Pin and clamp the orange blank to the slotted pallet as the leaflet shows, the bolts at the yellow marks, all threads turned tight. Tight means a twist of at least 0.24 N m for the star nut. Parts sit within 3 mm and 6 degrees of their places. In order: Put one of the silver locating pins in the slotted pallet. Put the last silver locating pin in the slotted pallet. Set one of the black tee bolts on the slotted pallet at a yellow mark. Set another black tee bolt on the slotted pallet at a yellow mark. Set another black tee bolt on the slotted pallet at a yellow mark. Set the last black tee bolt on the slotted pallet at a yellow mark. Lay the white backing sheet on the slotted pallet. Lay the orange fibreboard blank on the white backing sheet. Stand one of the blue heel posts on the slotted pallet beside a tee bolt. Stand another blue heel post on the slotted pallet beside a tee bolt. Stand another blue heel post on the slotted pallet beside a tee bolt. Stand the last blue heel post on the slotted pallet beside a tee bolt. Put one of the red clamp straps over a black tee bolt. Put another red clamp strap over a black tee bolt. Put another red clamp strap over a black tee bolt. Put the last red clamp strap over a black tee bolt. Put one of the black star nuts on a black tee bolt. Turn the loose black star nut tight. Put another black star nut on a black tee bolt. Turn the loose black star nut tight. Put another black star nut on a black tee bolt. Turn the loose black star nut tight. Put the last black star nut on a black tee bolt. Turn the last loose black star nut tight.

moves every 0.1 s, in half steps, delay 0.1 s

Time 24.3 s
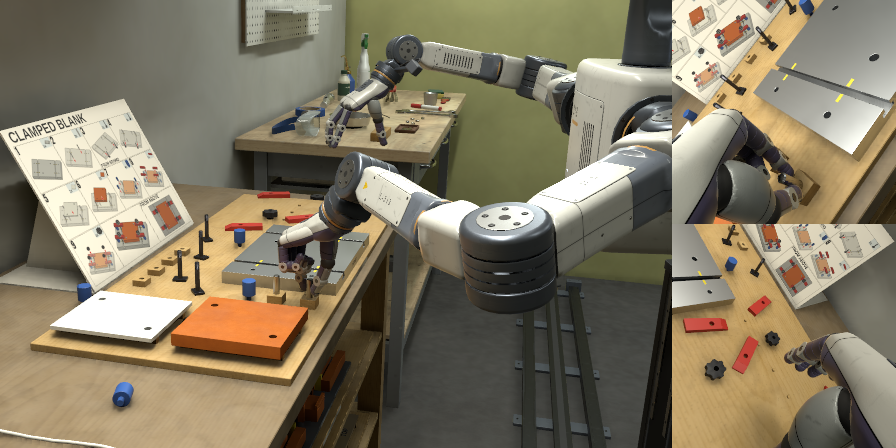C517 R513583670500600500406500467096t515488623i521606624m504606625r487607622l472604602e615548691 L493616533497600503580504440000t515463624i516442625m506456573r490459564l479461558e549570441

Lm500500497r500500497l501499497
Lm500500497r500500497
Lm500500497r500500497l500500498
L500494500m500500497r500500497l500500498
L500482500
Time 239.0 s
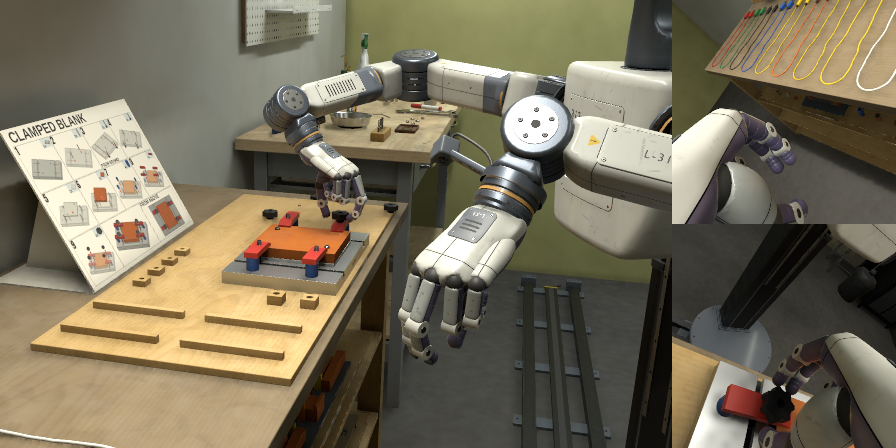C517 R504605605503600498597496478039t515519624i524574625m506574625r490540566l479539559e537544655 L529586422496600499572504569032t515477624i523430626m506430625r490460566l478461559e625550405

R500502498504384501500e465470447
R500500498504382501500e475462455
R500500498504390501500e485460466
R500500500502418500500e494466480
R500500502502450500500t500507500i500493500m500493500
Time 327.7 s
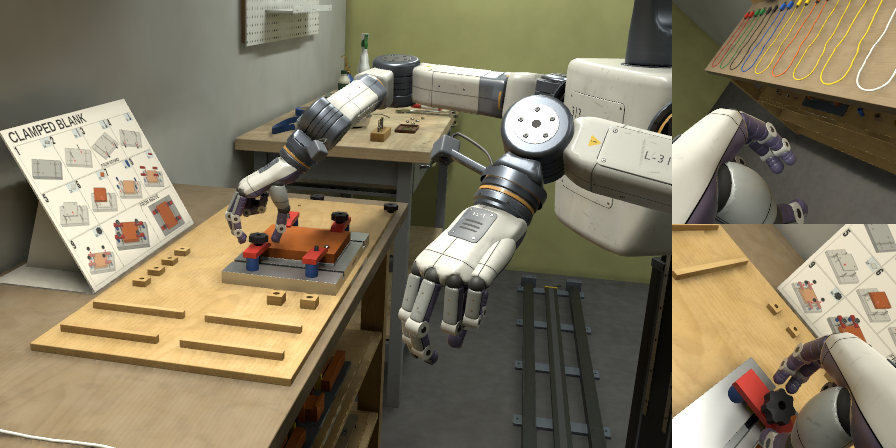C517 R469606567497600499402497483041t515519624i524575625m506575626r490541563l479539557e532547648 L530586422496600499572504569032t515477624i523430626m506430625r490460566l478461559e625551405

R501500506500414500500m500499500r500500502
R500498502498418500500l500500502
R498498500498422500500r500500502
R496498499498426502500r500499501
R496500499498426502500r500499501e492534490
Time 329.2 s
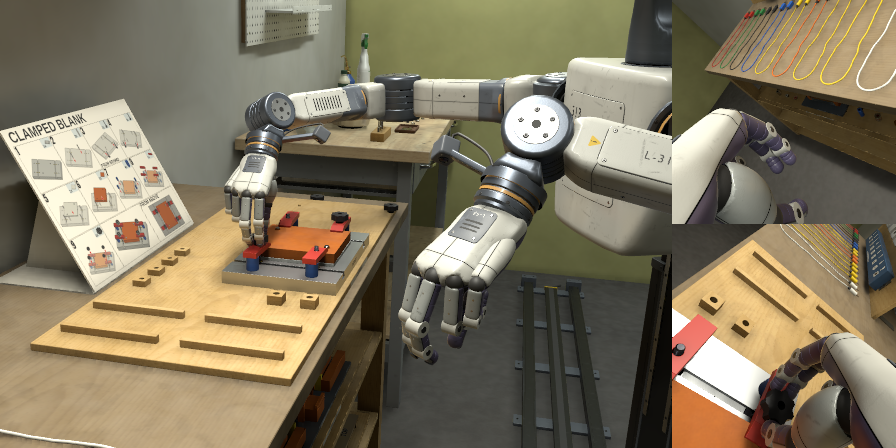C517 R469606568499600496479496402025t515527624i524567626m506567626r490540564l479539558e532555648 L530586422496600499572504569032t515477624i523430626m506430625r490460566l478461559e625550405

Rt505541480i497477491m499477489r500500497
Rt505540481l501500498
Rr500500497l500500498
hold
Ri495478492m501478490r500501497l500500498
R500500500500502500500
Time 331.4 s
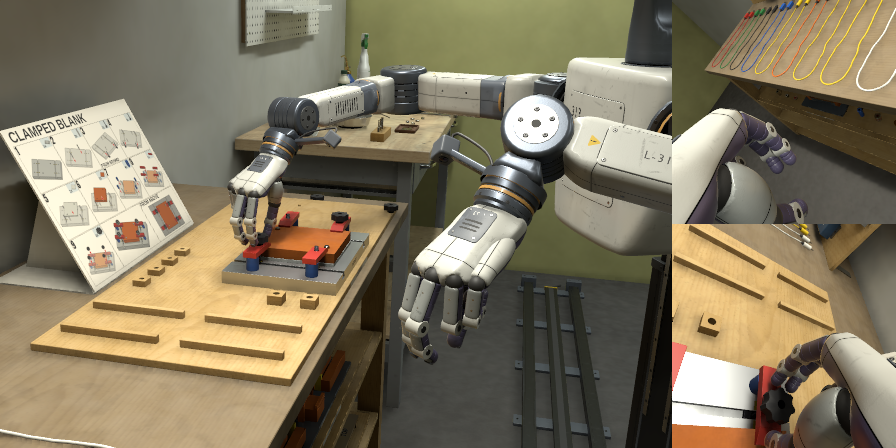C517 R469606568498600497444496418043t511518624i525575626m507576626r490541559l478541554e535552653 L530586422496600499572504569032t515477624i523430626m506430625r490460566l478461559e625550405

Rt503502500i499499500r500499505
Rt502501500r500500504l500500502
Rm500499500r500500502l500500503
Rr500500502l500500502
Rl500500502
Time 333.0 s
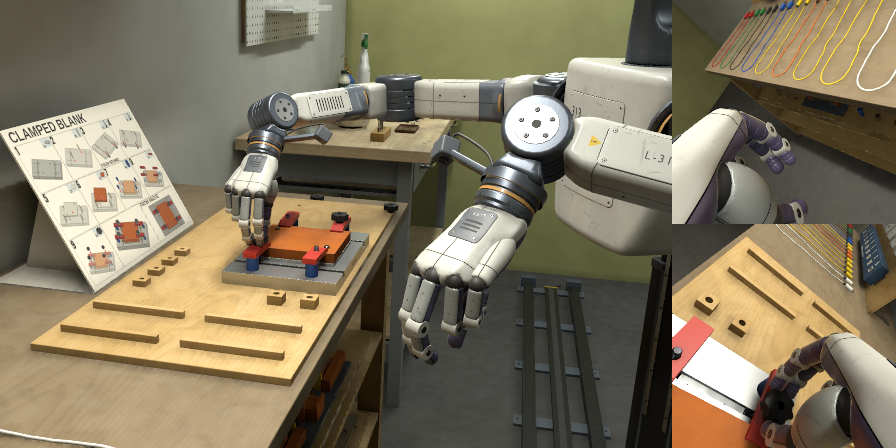C517 R469606568499600496475496403025t515528624i524567625m506568625r490540564l479539558e533556649 L529586422496600499572504569032t515477624i523430626m506430625r490460566l478461559e625550405

Rt505540481i497478492m499479491r500500497l501501497
Rr500500497
Rr500500497l500500498
Rr500500497l500500498
hold
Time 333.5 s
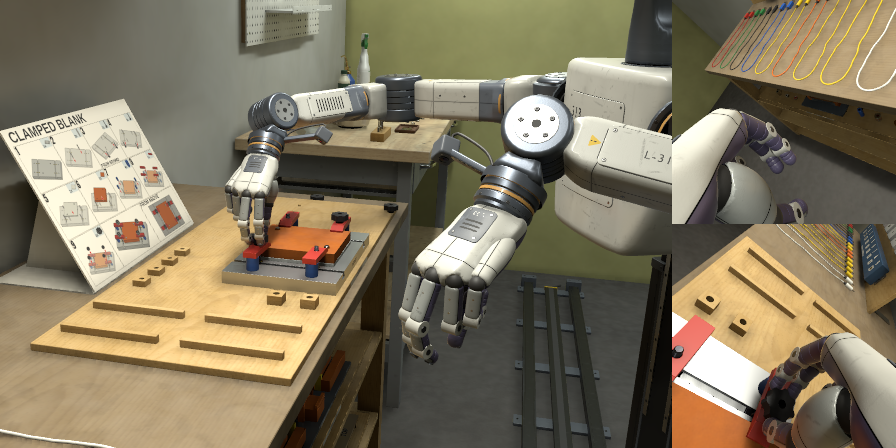C517 R469606568499600496475496403024t515528624i525567625m505567625r490540559l479540554e533556649 L530586422496600499572504569032t515477624i523430626m506430625r490460566l478461559e625550405

R500498500500518500500r500501498l500501498e504476509
R500500500500548500500
R500500500500568500500
R500500500500564500500r499501499l500501499
R498500500500538500500
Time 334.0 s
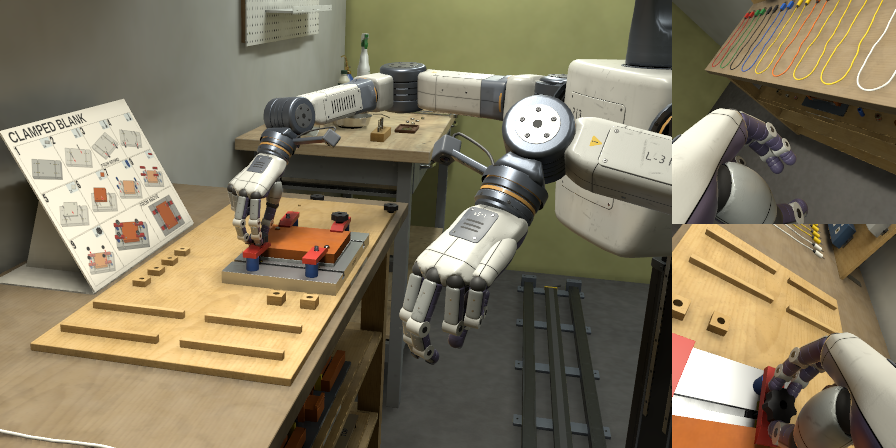C517 R470606567498600497442497419022t506529623i526564625m505569625r490541558l479541552e535549652 L530586422496600499572504569032t515477624i523430626m506430625r490460566l478461559e625551405

R495498503500516500500t516539481m500477490r500501499l500501499
hold
Rt519539482i495483494r500501499
R495498503
R495500503500518500500
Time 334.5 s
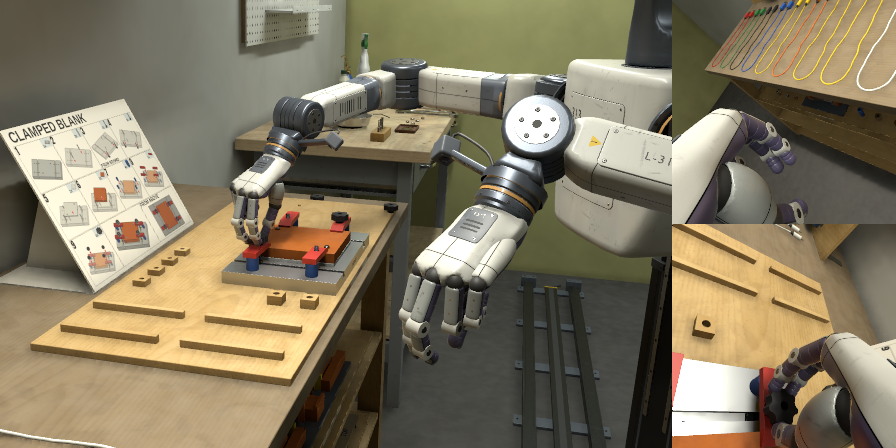C517 R470606567498600497437496423023t506528623i525564625m506568625r490542556l478542551e535549653 L530586422496600499572504569032t515477624i523430626m506430625r490460566l478461559e625551405

R495500503500536500500t520539482m499478490r500501499
R495500503500534500500
Rt521538482
hold
Rt521538482m498479491
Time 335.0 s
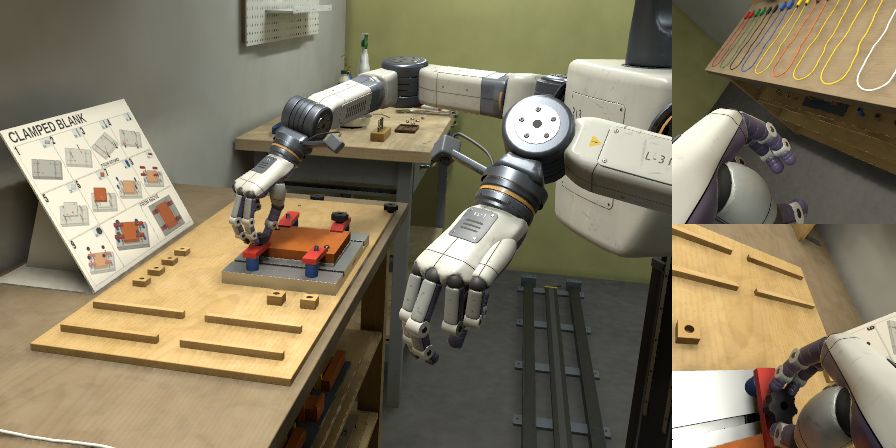C517 R470606567497600497425496434023t508528624i525565625m507568625r490543556l478542551e535548653 L530586422496600499572504569032t515477624i523430626m506430625r490460566l478461559e625551405

hold
R495500503500512500500t521538482e498492498
R496500501500530500500
R496500501502538500500
hold
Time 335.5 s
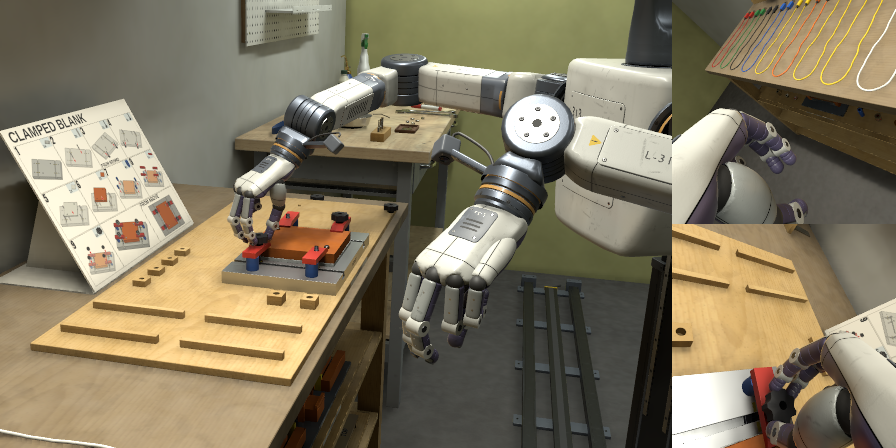C517 R470606567496600498415496447024t511527624i525565625m505568625r490543556l478542551e535547652 L530586422496600499572504569032t515477624i523430626m506430625r490460566l478461559e625551405

R496500501500512500500
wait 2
Rt515534486i496483494m500483493
Rt508515497i498493498m500493498
Rt500499500i500501500m500501500
Rt500497500i500503500m500503500
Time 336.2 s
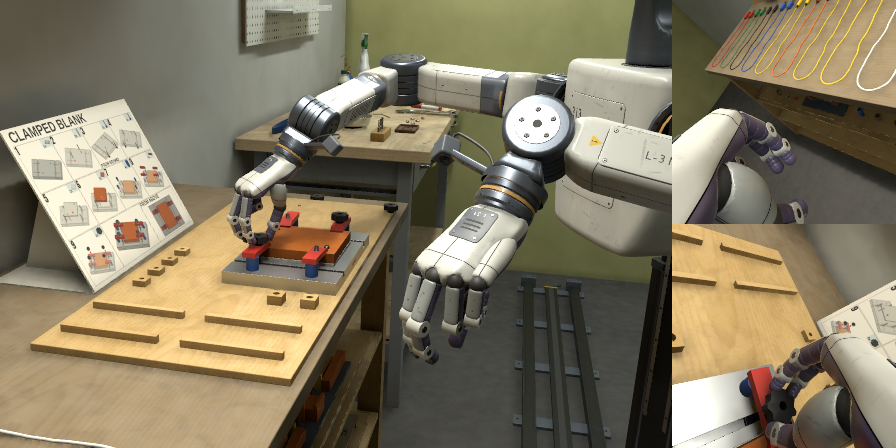C517 R469606567496600498414496449027t510525624i525566625m505569626r490543556l478542551e535547652 L530586422496600499572504569032t515477624i523430626m506430625r490460566l478461559e625551405

R497500503t501496500i500505500m500505500
Rt503492500i499509500m500509500r500500503l500499501
Rt504493500m501504500r500499504l500498505
Rt504497500i499504500m501501500r500498507l500499504
Ri499500500l500499503
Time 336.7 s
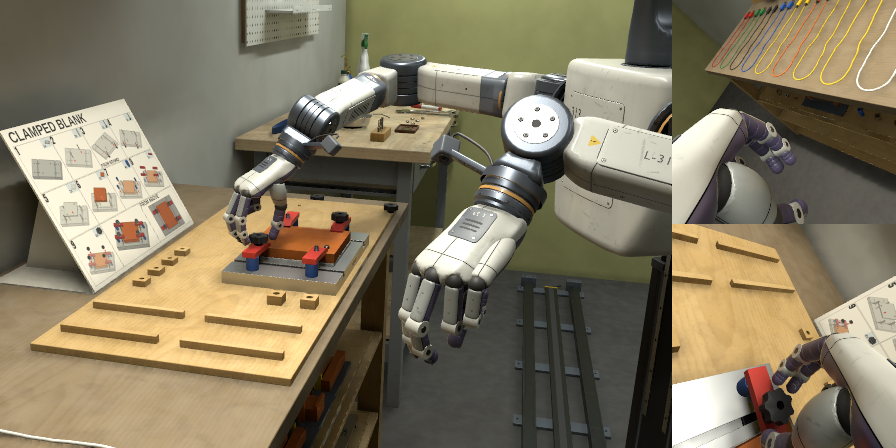C517 R469606568496600498414496450043t514518624i524575625m506575625r490542560l478540555e535547652 L530586422496600499572504569032t515477624i523430626m506430625r490460566l478461559e625551405

Rt501502500r500500504l500500502
Rr500500502
Rr500500502l501500502
hold
Rr500500502l500500502
R500496500t500497500i500503500m500503500r500499501l500500502
R500484500
R503470505
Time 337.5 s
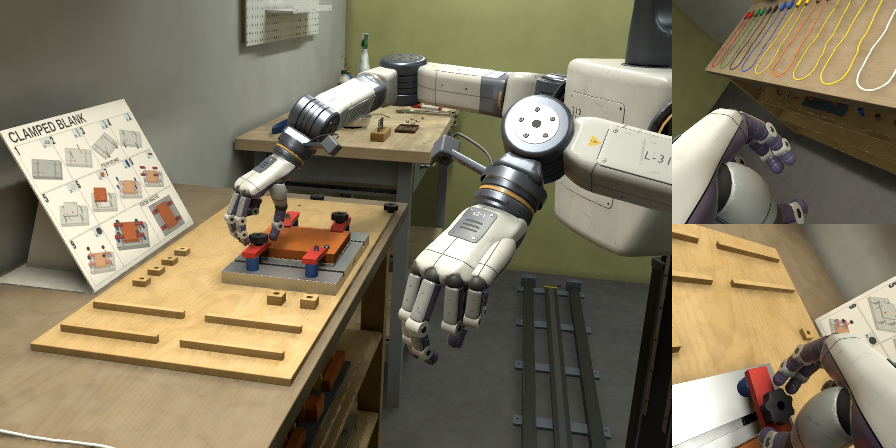C517 R469605568497600498414496450042t515518624i524576626m506575626r490540566l478540559e535546652 L530586422496600499572504569032t515477624i523430626m506430625r490460566l478461559e625551405

R511464515l501499500
R521468534500502498500
R535480563500506498500
R549494589500508500500
R562500606500508500500e591506586
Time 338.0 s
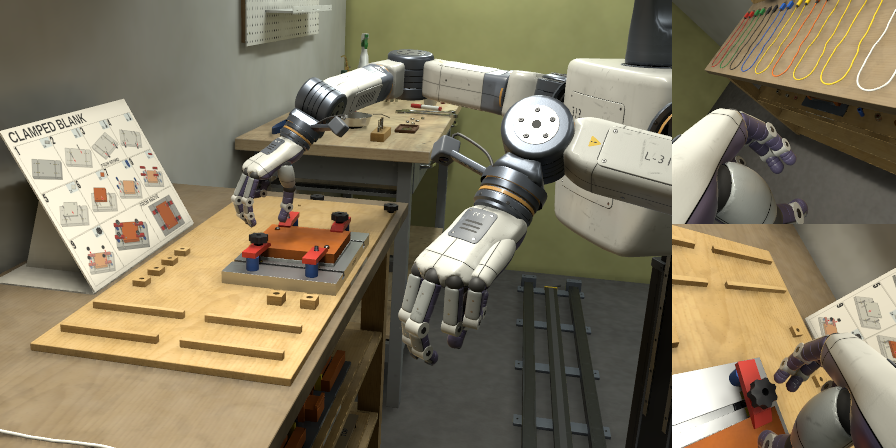C517 R475599577497600498412496452046t515517624i524577625m506577626r490540566l479539559e544545662 L529586422496600499572504569032t515477624i523430626m506430625r490460566l478461559e625551405

R568502614500508500500e601508580
R570500616500508498500
R568502616500508498500
R568502616500508498500
R568502616500508500500
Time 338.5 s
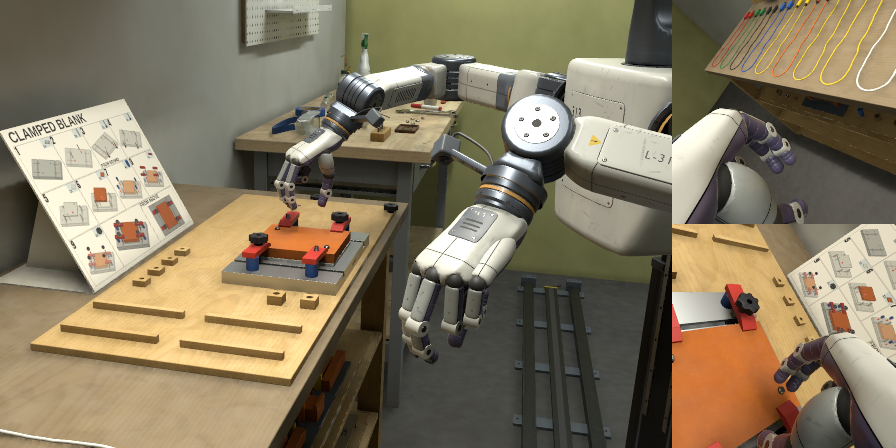C517 R492599605496600498409496458046t515517624i524577625m506577626r490540566l479539559e574549681 L530586422496600499572504569032t515477624i523430626m506430625r490460566l478461559e625551405

R568500616500508500500
R568500616500508498500e638530523
R568502616500508498500e633532510
R568502616500508498500e630532499
R568500616500508498500e623528489
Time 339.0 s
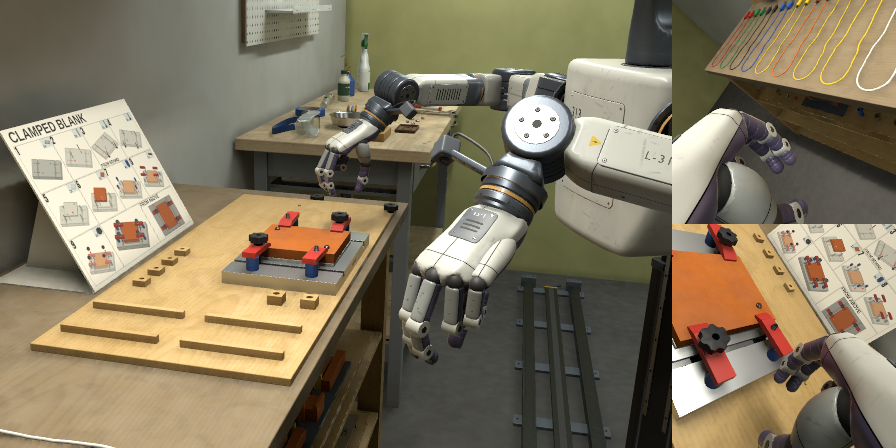C517 R510599635496600498406496465046t515517624i524577625m506577626r490540566l479539559e609557685 L530586422496600499572504569032t515477624i523430626m506430625r490460566l478461559e625551405

R568500616500508500500e611522480
R568502618500508500500e606524475
R565502613502508498500e590520473
R562502606500508498500e572516473
R553506590500506498500e554512477
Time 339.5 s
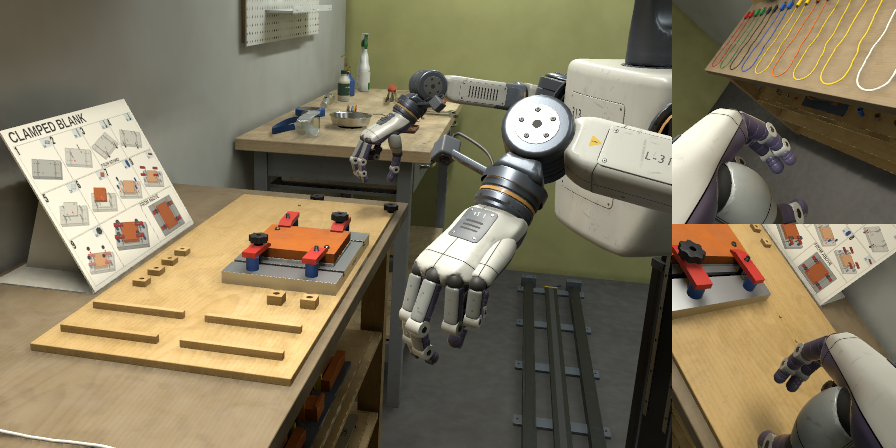C517 R527599664496600499404496472046t515517624i524577625m506577626r490540566l479539559e634562679 L530586422496600499572504569032t515477624i523430626m506430625r490460566l478461559e625551405

R537516564500504500500
R521528535
R509534516
R501528504
R500516500
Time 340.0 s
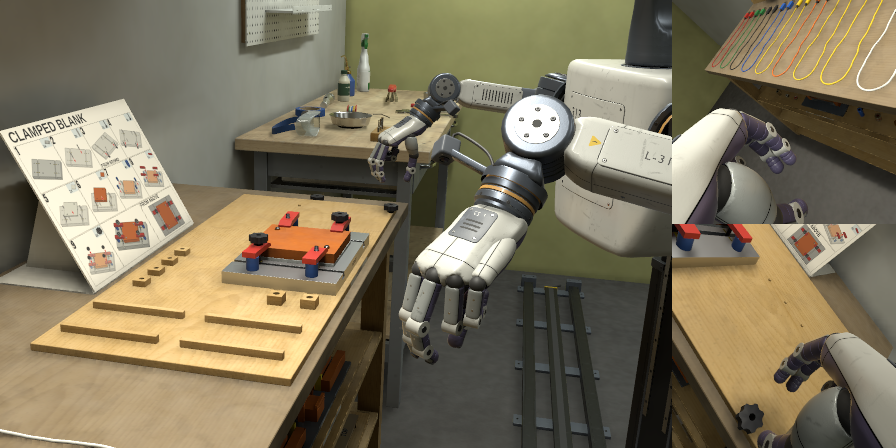C517 R535605676496600499404496474046t515517624i524577625m506577626r490540566l479539559e640564676 L530586422496600499572504569032t515477624i523430626m506430625r490460566l478461559e625551405

hold
hold
hold
R498508500
R498518500500496500500
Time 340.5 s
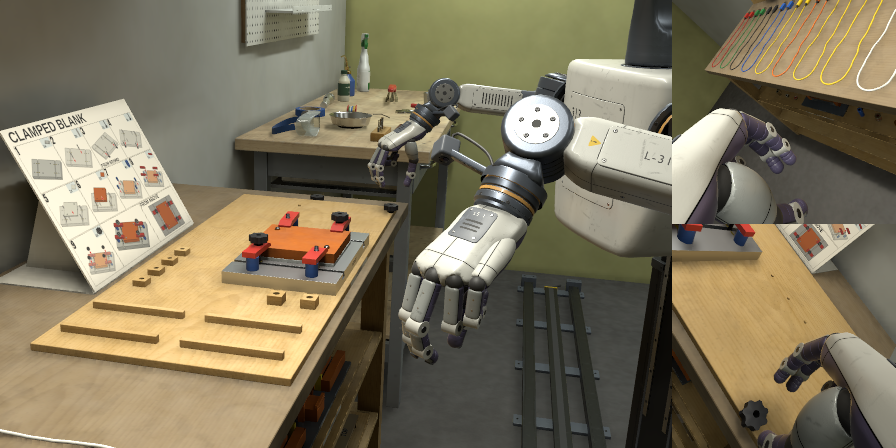C517 R534606676496600499404496474046t515517624i524577625m506577626r490540566l479539559e640564676 L530586422496600499572504569032t515477624i523430626m506430625r490460566l478461559e625551405

R498532502500490500500
R498542502500488500500e492516500
R498546502500492500500
R498544500
R500536500
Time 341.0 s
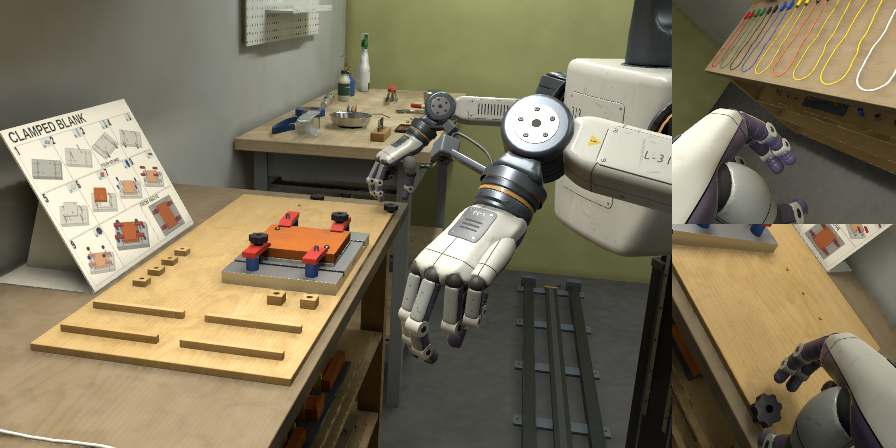C517 R534616676497600498405496468046t515517624i524577625m506577626r490540566l479539559e638567676 L529586422496600499572504569032t515477624i523430626m506430625r490460566l478461559e625551405

R500526500
hold
R498504500
hold
Rt500512500i500488500m500488500
Rt501506499i500497499m500497499
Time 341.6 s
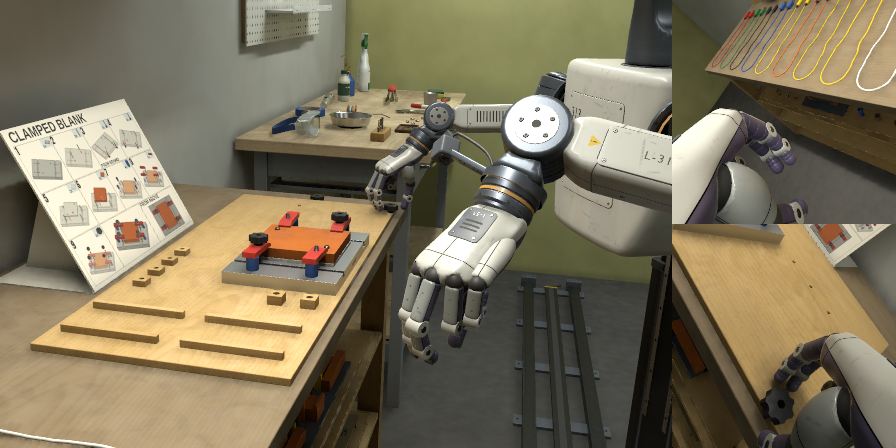C517 R534620676497600499405496468045t515517624i524577626m506577626r490540566l479539559e638567676 L530586422496600499572504569032t515477624i523430626m506430625r490460566l478461559e625551405

Rt502520496i499491498m500491497r500501498l500501498
Rt500503500i500495500m500495500r500501500l500500501
Rt500496501i500500501m500499501l500500501
Rt501511498i499494499m500494499r499500500l500499500
Rt503530489i498489496m499488494r500500497l500500497
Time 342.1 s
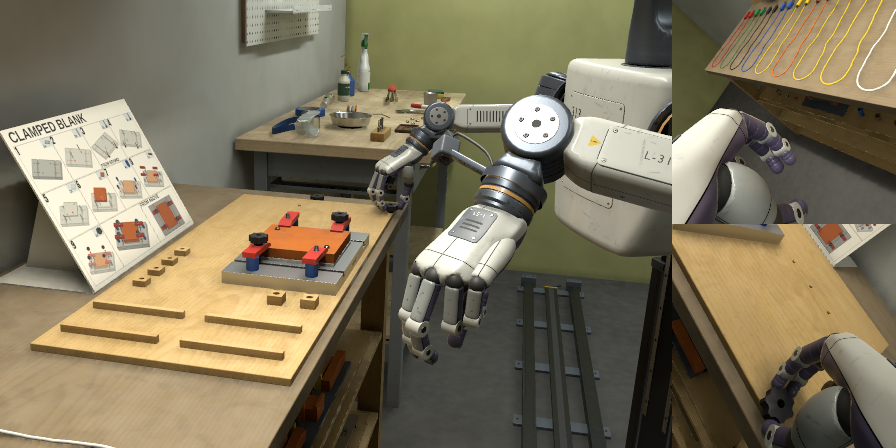C517 R534620676496600499405496468030t515524624i524569626m506569626r490541565l479539560e638567676 L530586422496600499572504569032t515477624i523430626m506430625r490460566l478461559e625551405

Rt504540482i498482493m499482491l501500497
Rt504537483i498482494r500500497l501501497
Rt504537483i498478493m500479492r500500497l501501497
hold
Ri497479493m500480492r500500497l500500498
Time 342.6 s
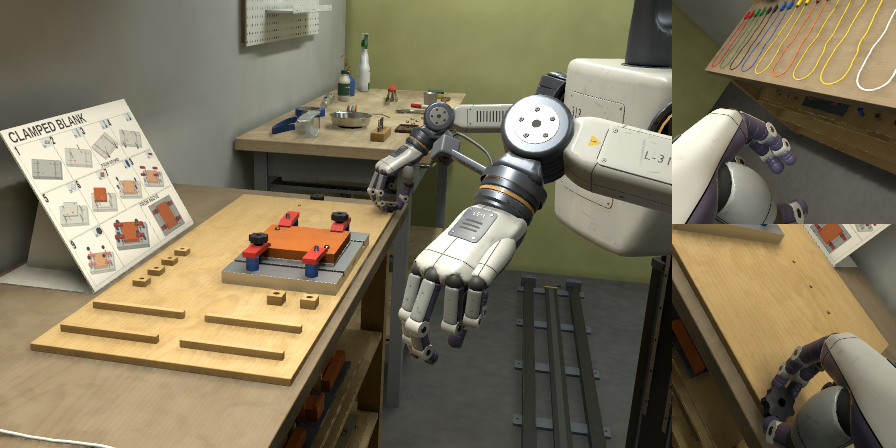C517 R534620676497600499405496468025t515528624i525568625m506568625r490540561l479540555e638567676 L530586422496600499572504569032t515477624i523430626m506430625r490460566l478461559e625551405

Rt503534486i497482495m499482493r500501497l500500498
R500498500t503528489i497486496m499486494l500500498
R500488500t502525491i498487496m499487495r500501498l500501498
R500470500t502522493i498488497m500488496r499501498
R500442500t502520493i498489497m500489496e500492502
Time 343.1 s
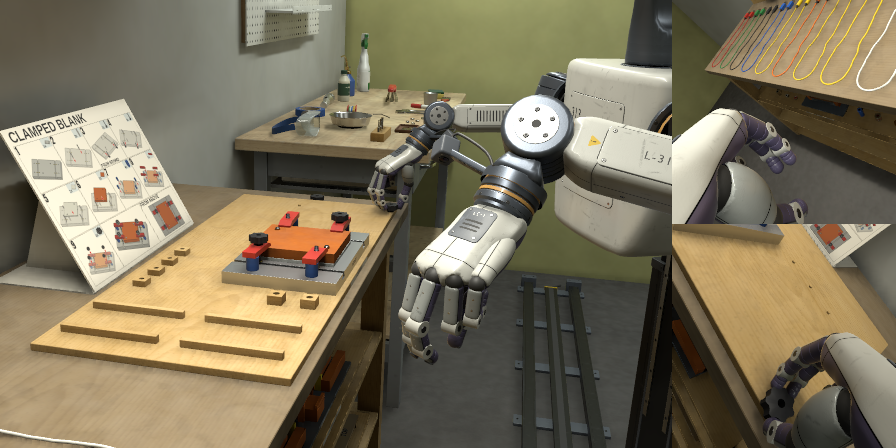C517 R534618676497600499405496468025t515528624i524568625m506568625r490541557l479540552e638567676 L530586422496600499572504569032t515477624i523430626m506430625r490460566l478461559e625551405

R500420498500498500500t502520494i498490497r499501499l500501499e497488503
R498412491500492500500t502519494m500490496r500501499e492486506
R494418480500484500500t503523493i498488497m500488496e481488510
R487442460500464500500t503526491i498488496m500487495e462494516
R477470437500444498500t504530489i498486496m499486495e444496522
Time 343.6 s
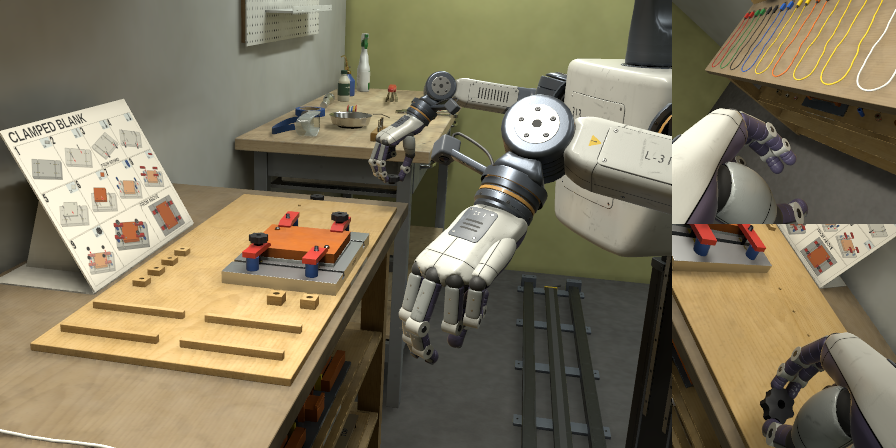C517 R533599673496600499408496460026t515527624i524568625m506568625r490543556l478541551e635564678 L530586422496600499572504569032t515477624i523430626m506430625r490460566l478461559e625551405

R469488413500424498500t504530488m499485494e422496527
R464494397500412500500
R462494389498404500500i498485495
R461494384498400500500
R461494384500400500500t503528489m500486494
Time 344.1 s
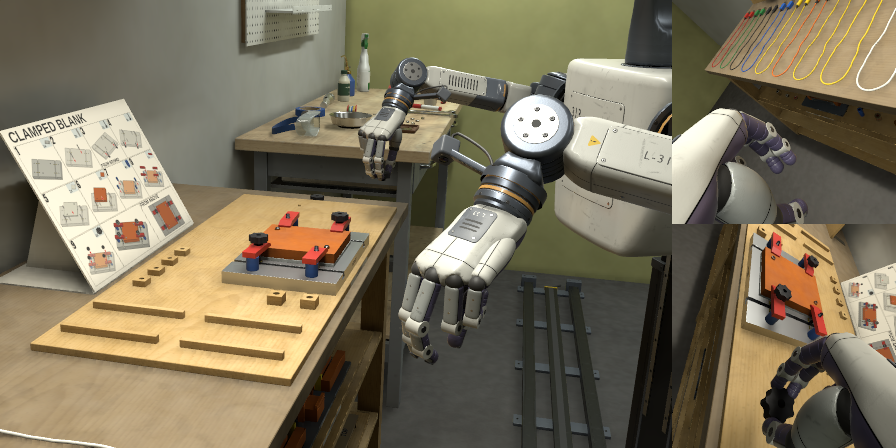C517 R525596649498600497457497410025t515528624i524568625m505568625r490543556l478542551e608559685 L530586422496600499572504569032t515477624i523430626m506430625r490460566l478461559e625551405

R459492382500398500500t503527490i498486496m500486495
R461494384500400500500t503526491m500487495
R461494382500400500500
R461494382500400500500t502525491i498487496m500488495e327448430
R461492382500400498500t502524492i498488497m500488496e332450409
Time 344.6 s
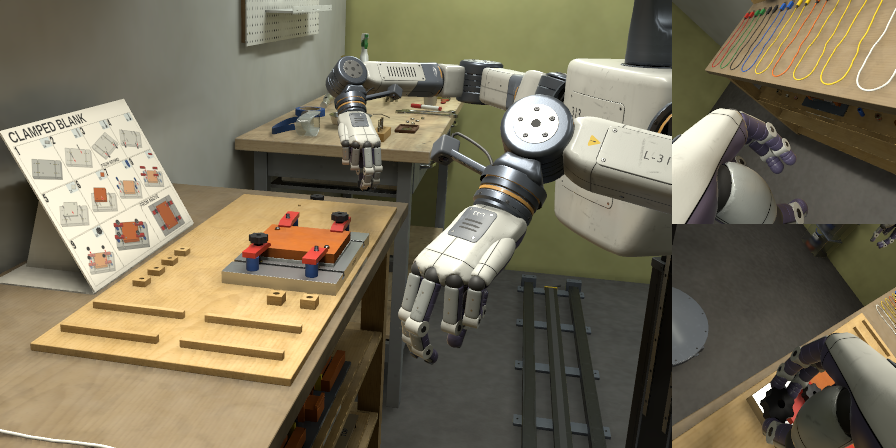C517 R515594620501600497543497410025t515528624i524568625m505568625r490543556l478541551e567546677 L530586422496600499572504569032t515477624i523430626m506430625r490460566l478461559e625551405

R459492382500400500500t502523492e341456388
R461494382500400500500e358466374
R461494382500400500500e374476359
R461494381500400500500e389484346
R463494383500402500500e411488340
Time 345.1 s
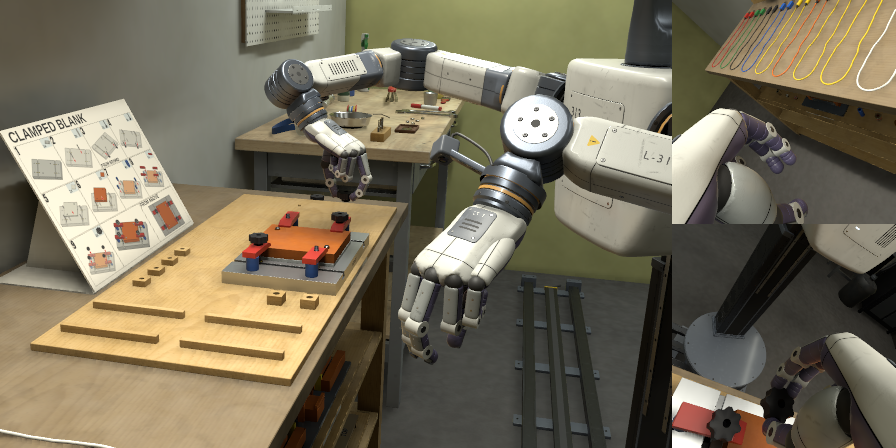C517 R504593591504600500597496477025t515528624i524568625m505568625r490543556l478542551e531538645 L530586422496600499572504569032t515477624i523430626m506430625r490460566l478461559e625551405

R465494385500404500500e435470335
R468494396500412500500e458456343
R473494412500424502500e477460366
R480504436500442502500e489480403
R487516458500462502500e494498437
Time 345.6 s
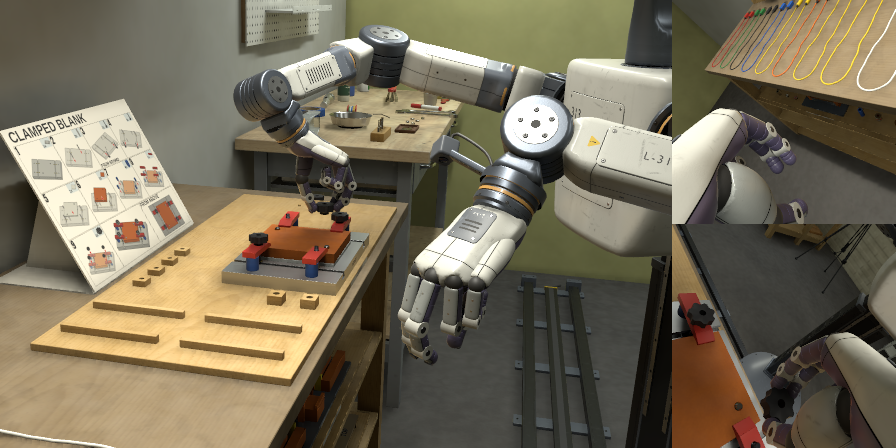C517 R496592565504600502586496550025t515528624i524568625m505568625r490543556l478541551e520531609 L530586422496600499572504569032t515477624i523430626m506430625r490460566l478461559e625551405

R492526482500482500500e496508470
R495528493
R498518500
R500506500500500502500
R502500500
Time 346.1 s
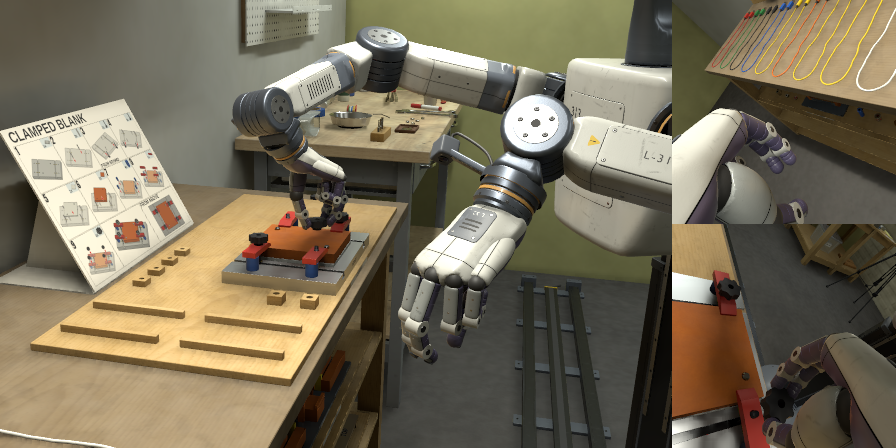C517 R494597561504600503580496560025t515528624i524568625m505568625r490543556l478541551e520533605 L529586422496600499572504569032t515477624i523430626m506430625r490460566l478461559e625551405

hold
hold
R498508502
R498518502500500498500
R498530502501500496500
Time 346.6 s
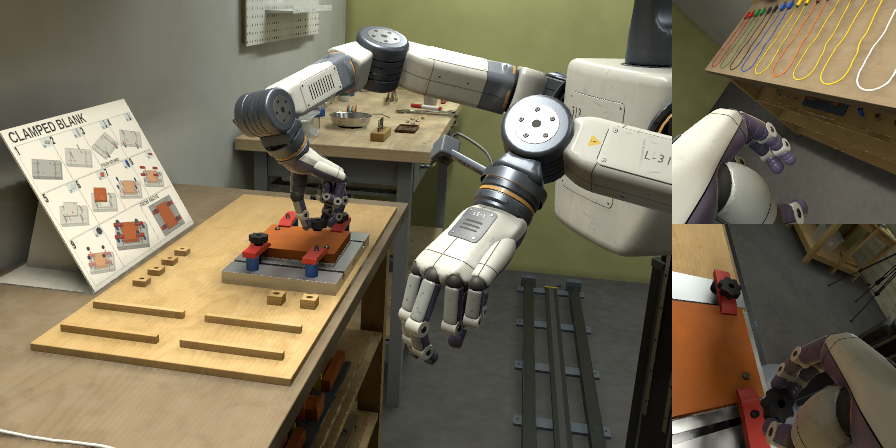C517 R494598561503600502580496560025t515528624i524568625m505568625r490543556l478542551e519534605 L530586422496600499572504569032t515477624i523430626m506430625r490460566l478461559e625551405

R498534502501500496500
R498530500
R498520500498500498500
R500512500
R500508500
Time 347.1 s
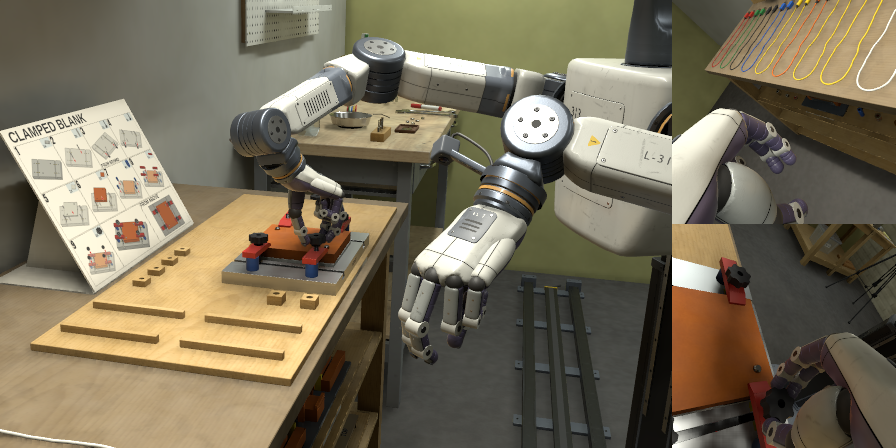C517 R494604561506600502579494560025t515528624i524568625m505568625r490543556l478542551e519538604 L530586422496600499572504569032t515477624i523430626m506430625r490460566l478461559e625551405

R500506500i497487496m501488495
hold
hold
R500502502500546500500t502525491i498486496m500487495e499504514
R499502504500594500500t502527491i498485496
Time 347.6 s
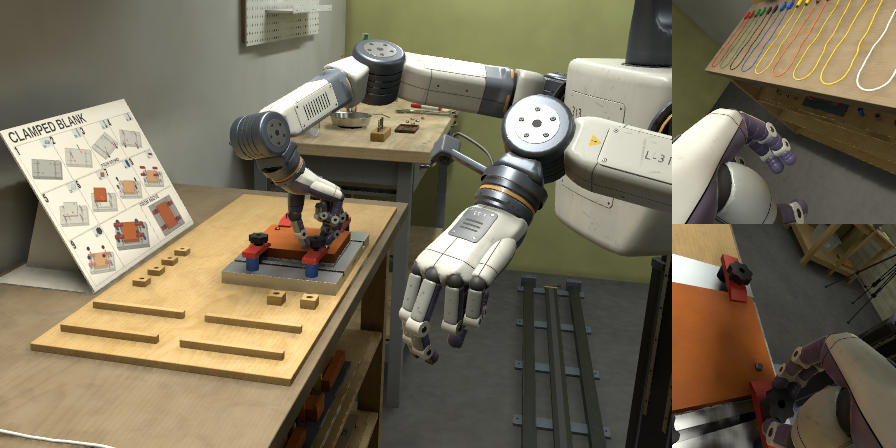C517 R494605561506600502585494552026t515527624i523568625m507568625r490543556l478541551e519539605 L530586422496600499572504569032t515477624i523430626m506430625r490460566l478461559e625551405

R497502505500618500500t503527490e505512569
R497504505500620500500e513504587
R499502504498620500500m499486495
R500502502498622500500
R500502502498622500500
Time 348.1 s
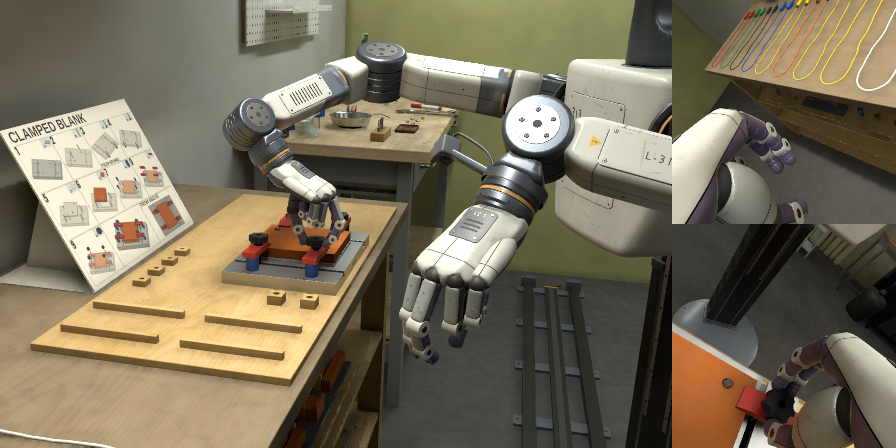C517 R494605562504600497588495454025t513528624i523568625m506568625r490543556l478542551e523541627 L530586422496600499572504569032t515477624i523430626m506430625r490460566l478461559e625551405

R499502504498624500500t505526491i498486496
R501502504498624502500e559488612
R502502502498620502500e561468592
R502502500498604502500
R502502500498588500500
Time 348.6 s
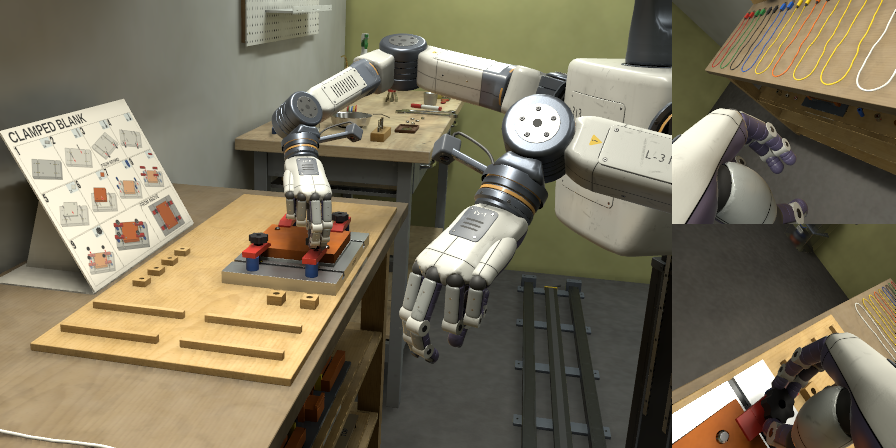C517 R494605562499600495507495400025t515528624i523568625m506568625r490543556l478541551e536535651 L530586422496600499572504569032t515477624i523430626m506430625r490460566l478461559e625551405

R500504500498576500500e528434512
R500502500498562502500
R500502500500548502500
R500502500500538500500e506428464
R500502500500534500500e505448470
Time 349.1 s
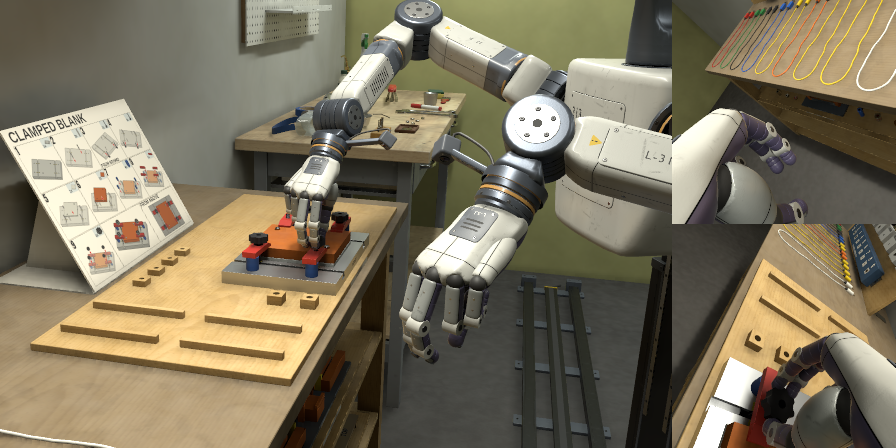C517 R494605562496600495458494410025t515527624i523568625m506568625r490543556l478542551e541518649 L530586422496600499572504569032t515477624i523430626m506430625r490460566l478461559e625551405

R502504500500534500500e504474484
R502504500500534500500e500502500
R500502500500536500500e496530516
R498504500500552498500e489570530
R498504500500572500500e480594526
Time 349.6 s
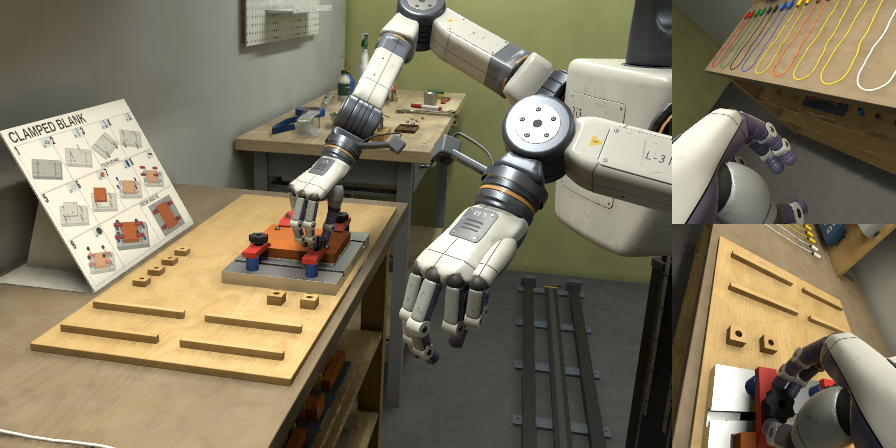C517 R495605562495600497431494428025t514528624i523568625m506568625r490543556l478541551e540521650 L530586422496600499572504569032t515477624i523430626m506430625r490460566l478461559e625551405

R498502502500590500500e468580497
R498502500500606500500
R498502498502616500500
R499502496502620500500e438496383
R498502498502622500500e445492373
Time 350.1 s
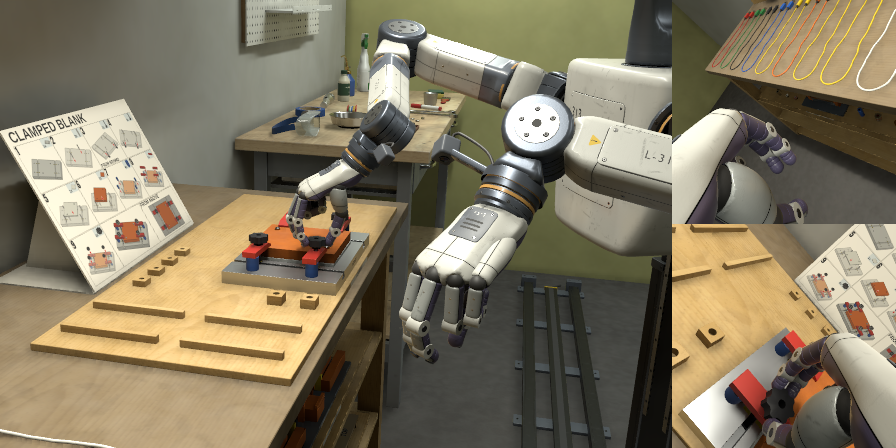C517 R495605562494600501401494510025t515527624i523568625m506568625r490543556l478541551e529530637 L530586422496600499572504569032t515477624i523430626m506430625r490460566l478461559e625551405

R498502500502622500500e455494371
R498502500502622498500
R498502500502622498500e477502394
R498502500503614497500e490480399
R500502498502586498500
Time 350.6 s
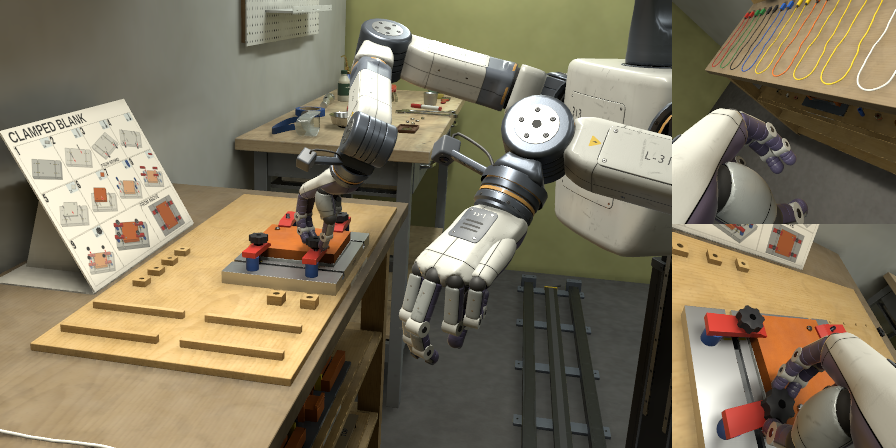C517 R494605562498600505458494591025t515527624i523568625m506568625r490543556l478542551e521528610 L530586422496600499572504569032t515477624i523430626m506430625r490460566l478461559e625551405

R500502498502554498500t503518495i499490497m500491497e497500460
R502502500500526498500t501505499i500497499m500497499
Rt500499500i500501500m500501500
Rt500497500i500504500m500504500
Rt500494500i499506500m500505500
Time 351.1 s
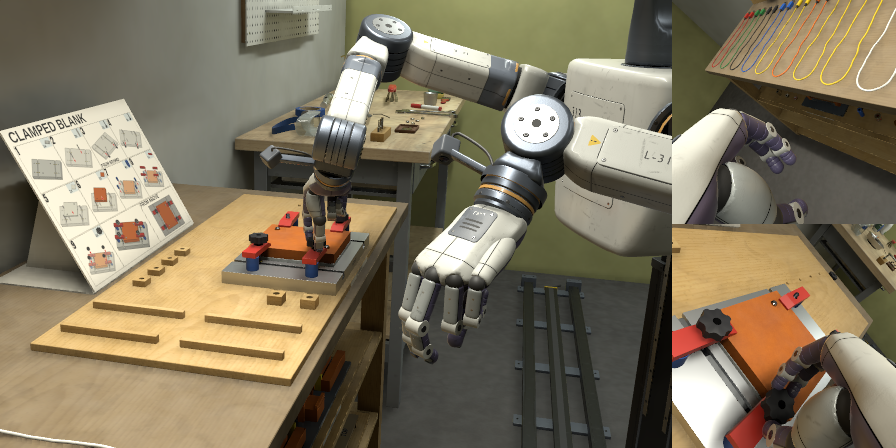C517 R494605561499600506482494598030t514525624i523570625m506570625r490543556l478542551e521528606 L530586422496600499572504569032t515477624i523430626m506430625r490460566l478461559e625551405

Rt501494500i500506500m500506500r500498503l501498503
Ri500503500m500503500r500498506l500498505
Rt501498500i501500500r500499505l500499504
R500500500500488500500m500499500r500500503l500499502
R500500502498446500500r500500502l500500502
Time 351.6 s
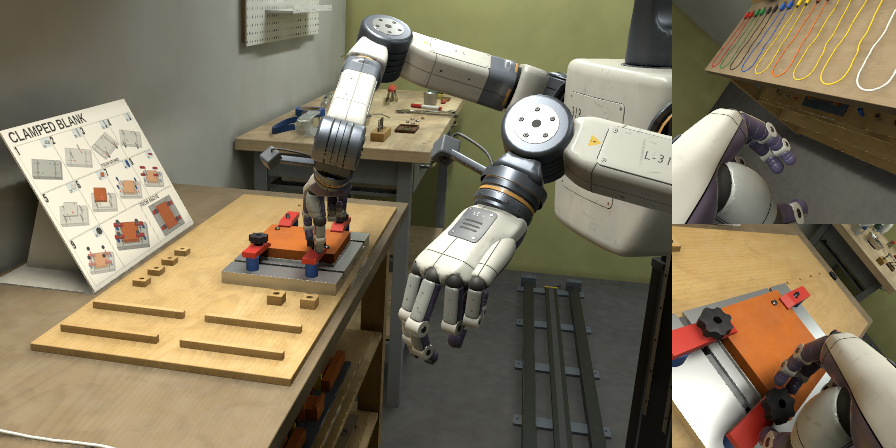C517 R494605561500600506479494598040t515519624i524574625m506575625r490541561l478540555e521528606 L530586422496600499572504569032t515477624i523430626m506430625r490460566l478461559e625551405

R499498504494404499500r500500502e516468563
R503498505494380499500r500500502l501500502
R503498505498374500500r500500502l501500502e529472599
R503500503500376502500r500500502
R500500500500374500500r500500502l500500502e543498618
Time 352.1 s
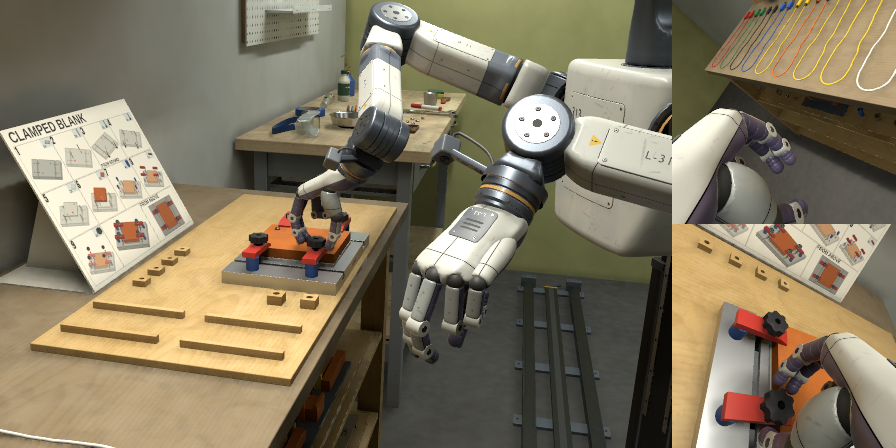C517 R494605562497600502408497538040t515519624i524574625m506574625r490541564l479539558e527522626 L530586422496600499572504569032t515477624i523430626m506430625r490460566l478461559e625551405

R502500502498374500500e552508623
R499498504498378500500
R501498504498394502500e548510585
R499502504498412500500
R498500500498422500500e526474520
